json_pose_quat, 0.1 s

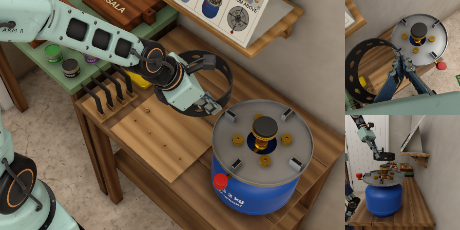R 486 -99 322, 51 -19 -84, -34 -94 0, 4. Camera -5 -518 1214, 38 43 -82, 73 -68 -2
{"arm": {"position": [0.486, -0.099, 0.322], "rotation": [0.051, 0.944, -0.165, 0.280], "gripper": 0.004}}

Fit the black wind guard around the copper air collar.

{"arm": {"position": [0.491, -0.149, 0.332], "rotation": [0.055, 0.944, -0.164, 0.282], "gripper": 0.000}}
